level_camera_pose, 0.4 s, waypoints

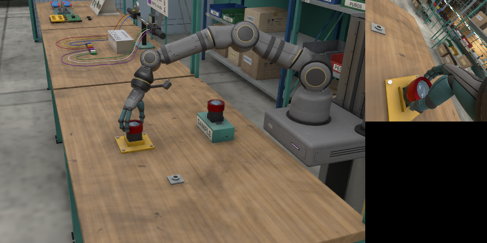R -148 579 1212, 0 100 1, -58 1 -81, 64, tips 13 1 104, 20 77 105, 5 78 106. Base. Camera 653, 1 42 91, 100 -2 0
R463645553500600501442501419064t500500500i500500500m500500500 B500500500

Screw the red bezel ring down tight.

R463645554500600500465500406064m500501500
